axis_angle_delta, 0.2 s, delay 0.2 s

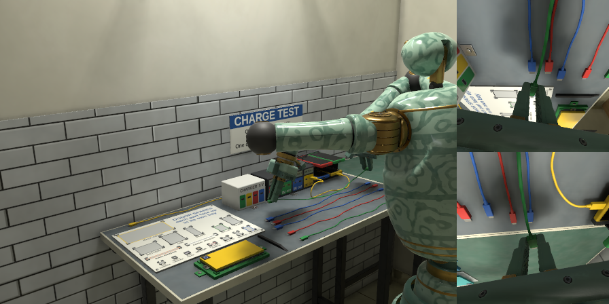R 471 -140 79, 17 -44 -88, 94 35 1, 15. L 400 372 80, -3 41 -91, -99 8 7, 11. Base. Camera -723 1162 604, 84 -47 -26, -49 -87 -3

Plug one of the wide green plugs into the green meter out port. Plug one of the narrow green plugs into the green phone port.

right position: -3.4 -0.2 3.9; rotation: -0.02 0.06 1.00 9.9; gripper: 0.0
left position: -3.4 -0.8 3.9; rotation: 0.07 0.39 -0.92 10.6; gripper: 0.0
base: 0.0 0.0 0.0
